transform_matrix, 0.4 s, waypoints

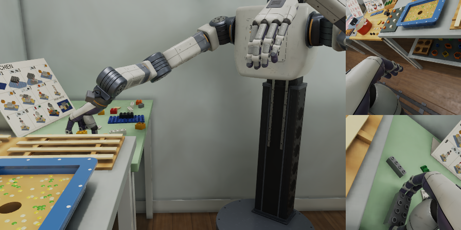R 722 -335 808, 1 0 -100, 42 -91 1, 58, tips 15 9 124, 24 82 125, 6 82 125, -9 40 59, -21 40 54. L 593 200 1085, 0 0 -100, -100 0 0, 96, tips 15 12 123, 21 -106 124, 4 -106 125, -13 -107 122, -28 -104 102. Base. Camera 1261 486 1150, -74 -61 -26, -63 77 -1
right matrix: 0.909 0.417 0.008 0.722 0.417 -0.909 -0.002 -0.335 0.006 0.006 -1.000 0.808; gripper: 0.058; thumb: 0.015 0.009 0.124; index: 0.024 0.082 0.125; middle: 0.006 0.082 0.125; ring: -0.009 0.040 0.059; little: -0.021 0.040 0.054
left matrix: -0.001 -1.000 -0.002 0.593 -1.000 0.001 -0.002 0.200 0.002 0.002 -1.000 1.085; gripper: 0.096; thumb: 0.015 0.012 0.123; index: 0.021 -0.106 0.124; middle: 0.004 -0.106 0.125; ring: -0.013 -0.107 0.122; little: -0.028 -0.104 0.102
base: 0.000 0.000 0.000

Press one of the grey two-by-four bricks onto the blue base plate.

right matrix: 0.874 0.487 -0.001 0.634 0.487 -0.874 0.003 -0.382 0.001 -0.003 -1.000 0.830; gripper: 0.043; thumb: 0.017 0.032 0.121; index: 0.023 0.070 0.124; middle: 0.006 0.072 0.123; ring: -0.010 0.042 0.057; little: -0.021 0.042 0.051
left matrix: 0.000 -1.000 -0.001 0.592 -1.000 0.000 -0.001 0.199 0.001 0.001 -1.000 1.085
